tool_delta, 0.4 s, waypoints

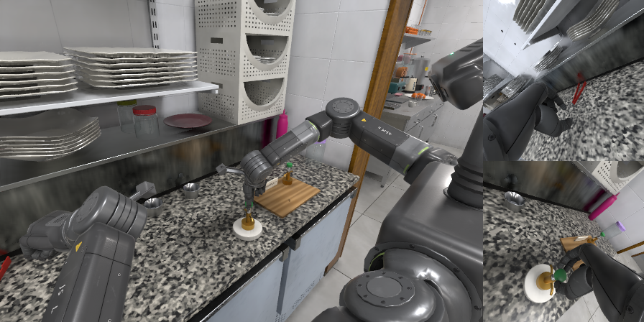R 45 509 729, 0 100 0, 7 0 100, 24, tips 15 26 124, 24 64 126, 6 65 126, -10 40 66, -21 39 60. L -321 374 348, -32 94 12, 88 34 -33, 9, tips 15 -29 124, 15 -64 125, 6 -44 74, -10 -40 66, -21 -39 60. Base. Camera 1471, 2 43 90, 100 -4 0

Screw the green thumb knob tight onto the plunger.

R500501500500500551483t501511498i499495498m500495498r500500497l500500497 L500500501500500500501t500500500i500499501m500500500r500500500l500500500 B500500500
